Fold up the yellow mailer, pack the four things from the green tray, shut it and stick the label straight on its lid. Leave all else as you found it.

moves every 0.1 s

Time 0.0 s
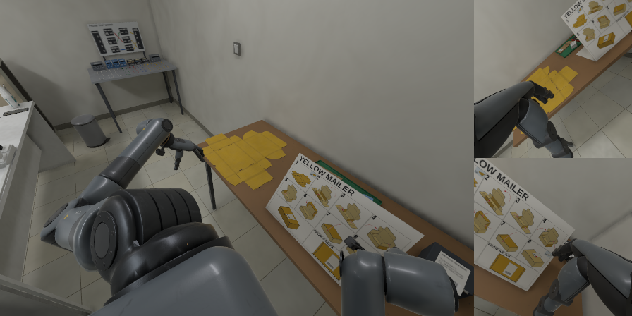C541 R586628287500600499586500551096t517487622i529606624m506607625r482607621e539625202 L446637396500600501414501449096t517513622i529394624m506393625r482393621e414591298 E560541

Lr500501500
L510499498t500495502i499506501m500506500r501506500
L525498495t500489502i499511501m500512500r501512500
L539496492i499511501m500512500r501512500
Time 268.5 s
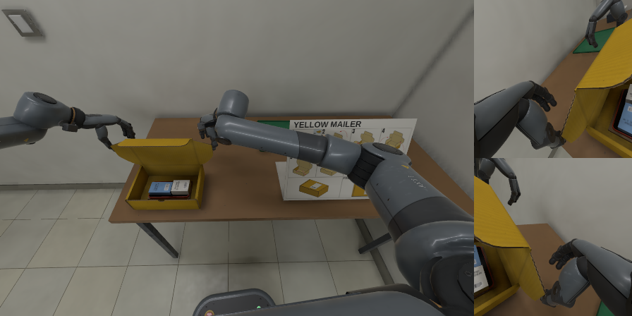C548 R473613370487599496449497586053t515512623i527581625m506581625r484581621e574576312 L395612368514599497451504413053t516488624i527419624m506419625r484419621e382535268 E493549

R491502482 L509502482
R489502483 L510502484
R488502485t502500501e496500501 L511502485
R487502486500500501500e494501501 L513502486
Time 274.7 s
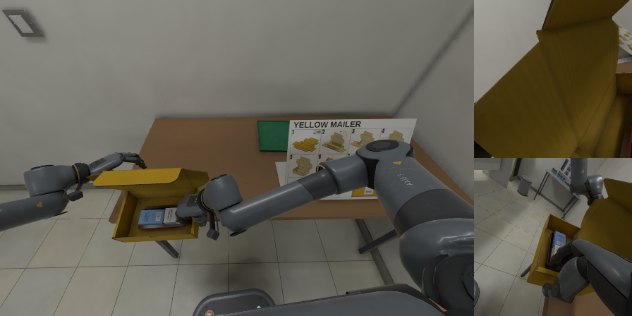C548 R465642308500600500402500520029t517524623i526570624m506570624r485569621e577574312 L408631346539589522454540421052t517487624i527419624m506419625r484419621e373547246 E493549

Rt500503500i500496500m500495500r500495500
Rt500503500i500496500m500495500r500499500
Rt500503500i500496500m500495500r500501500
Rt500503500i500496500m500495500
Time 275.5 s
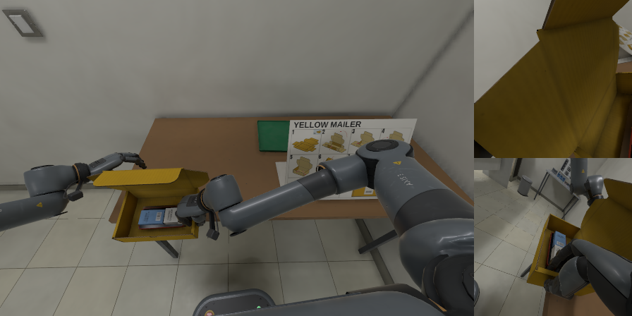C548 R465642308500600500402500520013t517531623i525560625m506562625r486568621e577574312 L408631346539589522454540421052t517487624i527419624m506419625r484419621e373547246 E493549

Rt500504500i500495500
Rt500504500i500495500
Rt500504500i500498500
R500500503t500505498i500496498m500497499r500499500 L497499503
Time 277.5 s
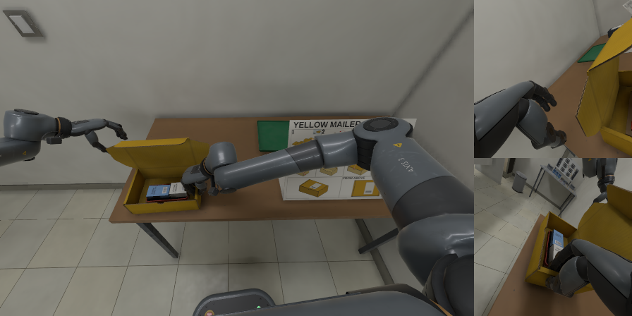C548 R463641336500600500402500522005t516536623i524555624m506561625r486567621e570563317 L386615371525596507451519415052t517487624i527419624m506419625r484419621e381544269 E493549

R500503517500501500500 L501490509493498507500
R500503515 L501491507493499507500
R500503513 L501492505494499506500
R501503509 L500494504496499504500
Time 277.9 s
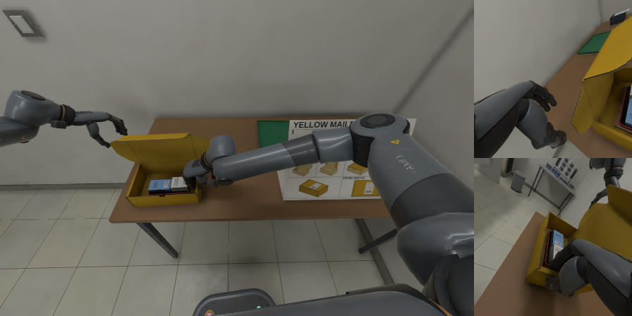C548 R463641342499600500402500522005t516536623i524555624m506561625r486567621e568562318 L386611373516599498452506413052t517487624i527419624m506419625r484419621e384540274 E493549

R501503505 L500497502
L500500500499500501500
hold
R500500501500500500500
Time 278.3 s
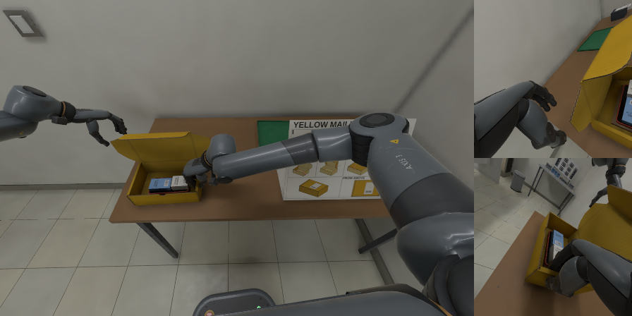C548 R463641343500600500402500522005t516536623i524555624m506561625r486567621e568562318 L385610374514599496452503412052t517487624i527419624m506419625r484419621e385539275 E493549

hold
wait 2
R500501500t506523491r500495499
Rt503513495i499493497m500496498r500497499
Rt500501500i500499500m500499500r500499500 L500500500500499500500
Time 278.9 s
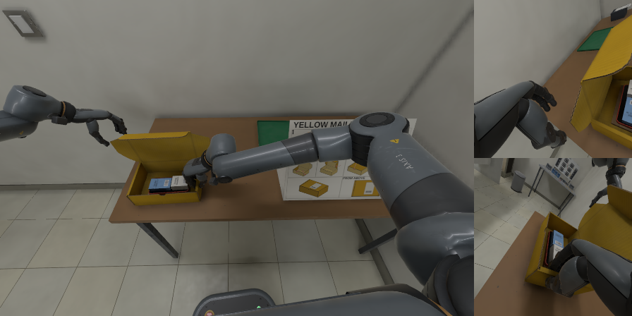C548 R463641342499600500402500521006t516536623i524555624m506561625r486567621e568561318 L386611373514599496452503412052t517487624i527419624m506419625r484419621e385539274 E493549

Rt500499500i500501500m500501500r500501500 L500501500501498500500
Rt500499500i500502500m500502500r500502500 L500501499501498501500
R501497500500501500500t500499500i500502500m500503500r500503500 L501501499501498501500
R501489501t500498500i500503500m500503500r500503500 L500500499501497501500
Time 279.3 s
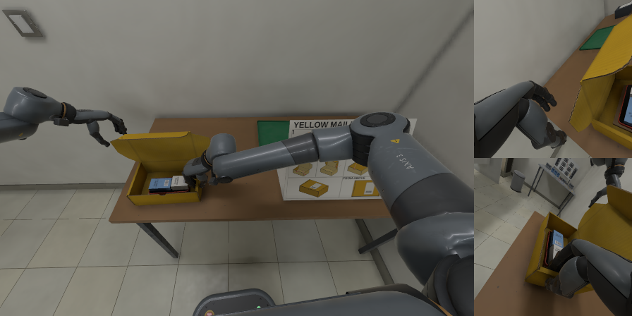C548 R463640342500600499402500522011t516533623i524558625m506564625r485570621e568561318 L386611373513599498455504411052t517487624i527419624m506419625r484419621e384538273 E493549

R505479502501503500500t501492500i501511500m500507500r499507500
R512473502501505501500t501487500i502517500m500512500r499512500 L500500499501498501500
R523474503500508502500t501482500i502519500m500516500r499513500 L501501499501498501500
R536478506500513503500t500485500i501515500m500513500r499512500 L501501499501497501500
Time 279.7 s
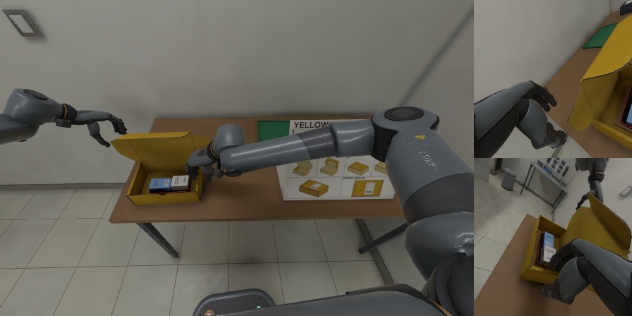C548 R470629344497600501405497531041t517519623i526575625m506578625r484582622e576557316 L386611373511599500458505409052t517487624i527419624m506419625r484419621e384537271 E493549

R544483509500517504500m500506500r499506499 L500501499
R544485511500518505500r500501499 L500500499501498500500
R537486514499518504500r500497500 L500500499501498501500
R527488520499518502500r500496500e519495488 L500501499500498501500
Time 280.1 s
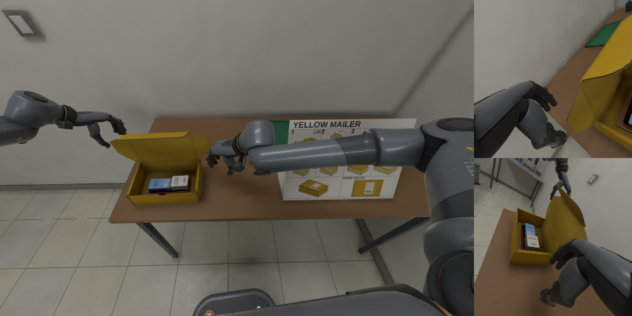C548 R487622350491600502417492556052t517512623i527581625m506581625r484584621e593557308 L385612373510599501461505408052t517487624i527419624m506419625r484419621e382536270 E493549

R516489527500518501500r500496500 L499501499501498501500
R506489532500518501500 L499501499501497500500
R501490535499518500500r500499500 L500501499501497500500
R498491536499518500500 L500501499501498501500
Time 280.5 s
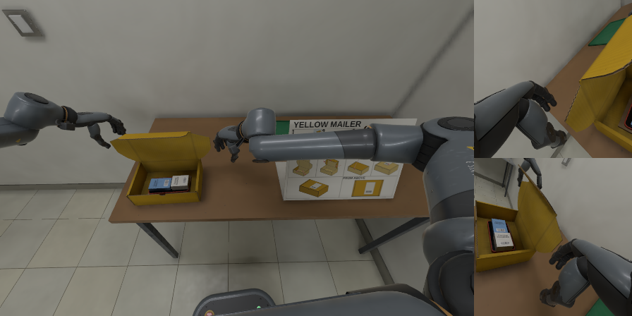C548 R489618364491600503435492576052t517512623i527581625m506581625r484581621e593557308 L385612372510599503464506407052t517487624i527419624m506419625r484419621e382535268 E493549

R496490537500518500500 L500501499500498501500
R494490537500518500500 L500501499500498501500
R488491531500516500500e473500514 L500501499501498501500
R479493519500511500500 L500501499501498501500
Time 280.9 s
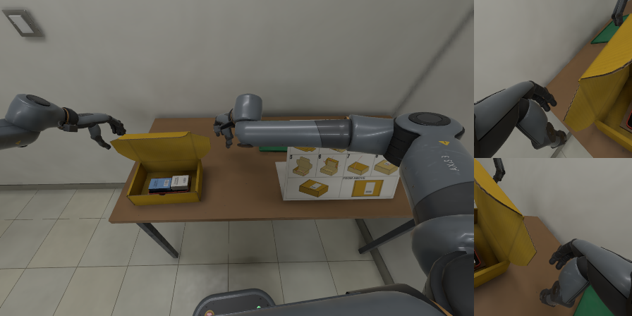C548 R485614378492600504455493589052t517512623i527581625m506581625r484581621e583558313 L385613372508600504467506406052t517487624i527419624m506419625r484419621e381534267 E493549

R473494508500506500500 L500500499501498500500
R475497501 L499500499501498500500
R482498499 L500500499501498501500
R491499499
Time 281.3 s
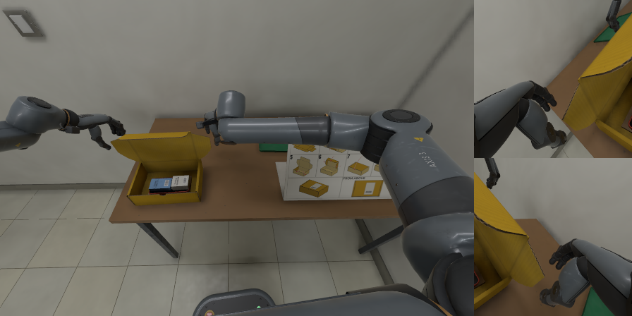C548 R476613378492600504459493591052t517512623i527581625m506581625r484581621e574559317 L385613372507600505470507405052t517487624i527419624m506419625r484419621e381534266 E493549

hold
hold
hold
R496500500 L504500500
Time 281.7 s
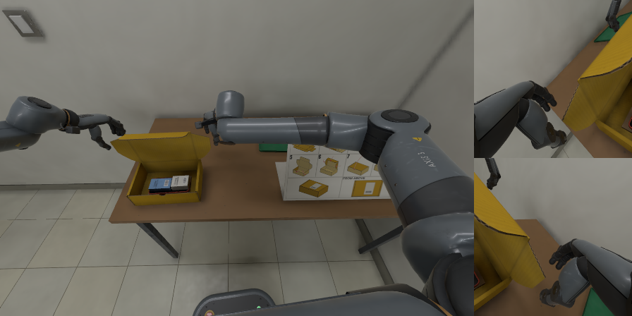C548 R476613378492600504458493591052t517512623i527581625m506581625r484581621e573559317 L385613372507600505470507405052t517487624i527419624m506419625r484419621e381534266 E493549

R492500501 L509500501
R490499501 L511500501
R491499500 L510500500
R492500497500499500500 L508501497499500499500
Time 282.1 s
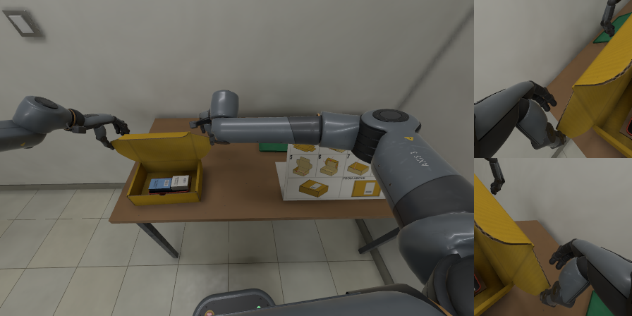C548 R472613379492600504458493591053t515511623i527581625m506581625r484581621e570559317 L389613372507600505470507405053t516488623i527419624m506419625r484419621e382533266 E493549

R494501493500498500500 L508501494499501499500
R494501490499497501500 L508501492499502499500
R495501490499497502500t504503500 L508501491499503498500
R494502490498497502500t506504501 L508502491498504498500t506497500
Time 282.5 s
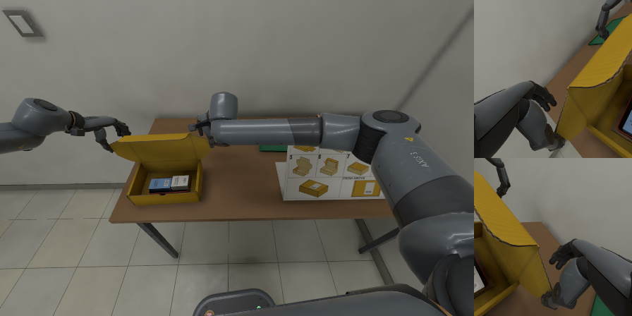C548 R471614375491600503454494589055t512509623i527581625m506581625r484581621e570560318 L391613369508600504467506406055t512491623i527419624m506419625r484419621e381532265 E493549

R494502490498497502500t507505501 L508502492498504498500
R493502490498496502500t508506501e501498500 L509502492498503498500t508495501
R493502490498496502500t509508501 L509503492498503497500t509493501
R492502490498497502500t510509501 L508503493498503497500t509492501
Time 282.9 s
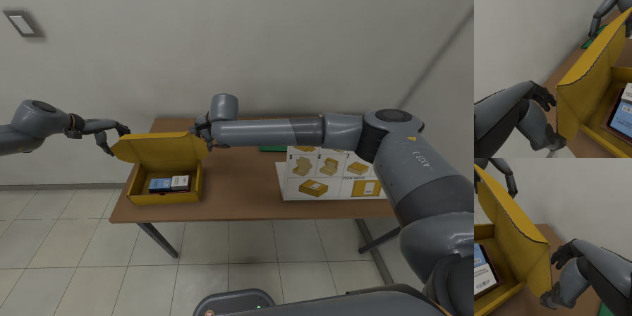C548 R469614372489599499449495586055t515509624i527581625m506581625r484581621e571559318 L394614365511599500462505408055t516490624i527419624m506419625r484419621e380532264 E493549

R492503491498497502500t509510500 L507503493498503498500t508491500
R496502495t502503500 L504502496
Rt497498499 L502500498
Rt495496500 Lt501500500
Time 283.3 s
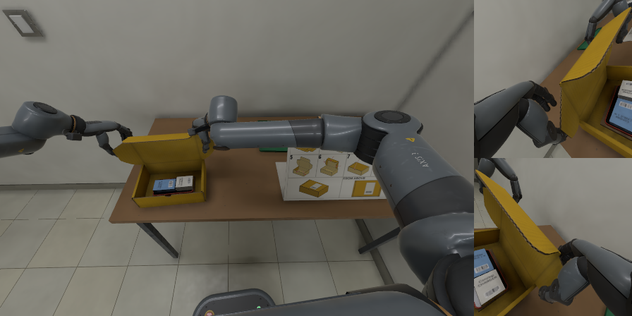C548 R467615369488599497448496585049t520515624i527581625m506581625r484581621e571560317 L395615364512599499460504409048t521483623i527419624m506419625r484419621e380532263 E493549

Lt499501500
R500500500 Lt498502500
R500500500500501500500t499503500i500497500m500497500r500497500 Lt498503500
R501500500500505501500t500505500i500495500m500494500r500495500 Lt498503500
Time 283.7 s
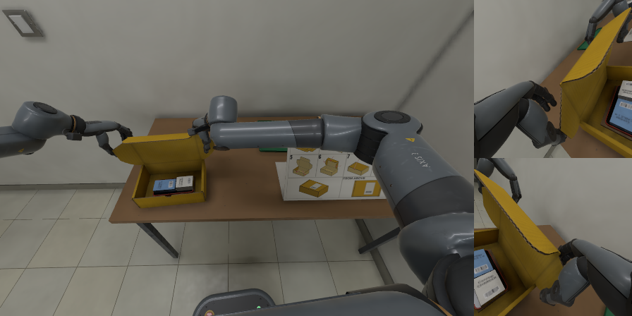C548 R467615369488599498449496586049t517514624i527580625m506580625r484580621e571560317 L395615364512599499460504409049t519484623i527419624m506419625r484419621e380532263 E493549

R501500500499509502500t500505500 Lt498504500
R502500500499512503500t500505500i500495500m500494500r500495500
R502500500499512503500t500504500i500495500m500494500r500495500 Lt498504500
R502501500499512503500t500504500m500494500r500495500
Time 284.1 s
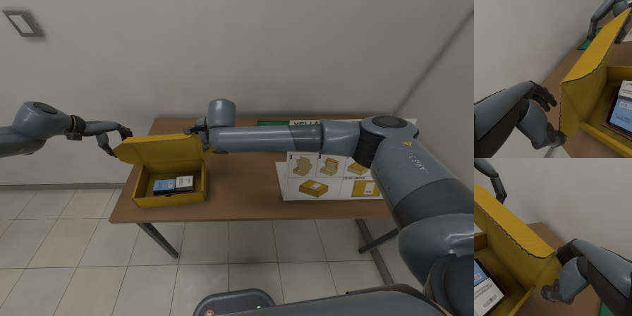C548 R468615370483599498464495593037t517520624i526573625m506572625r485574621e571563317 L395615364512599499460504408052t517487623i527419624m506419625r484419621e380532263 E493549

R501500500499512503500t500504500i500496500m500494500r500495500
R501501500499512503500t500504500i500496500m500494500r500495500 Lt499502501
R501500500499512502500t500505500i500496500m500494500r500495500 Lt500501501
R501500500499512502500t500505500i500496500m500494500r500495500e497503500
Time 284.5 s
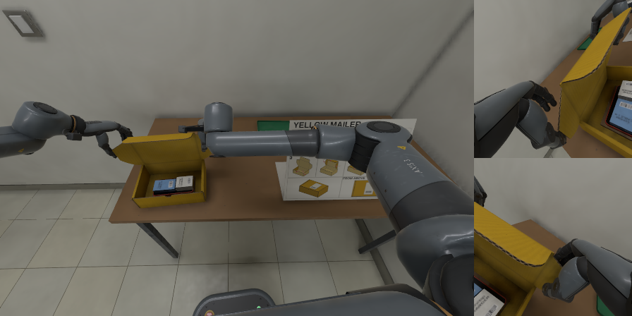C548 R468615370479598500482496598026t517524624i526569625m506565625r486568621e570565316 L395615364512599499460504408054t516489624i527419624m506419625r484419621e380532263 E493549

R502500500499511503500t500505500i500496500m500494500r500495500
Rt500505500i500496500m500494500r500495500 Lt501499500
R501500500500502500500t500505500i500496500m500494500r500495500
Rt500505500i500495500m500494500r500495500
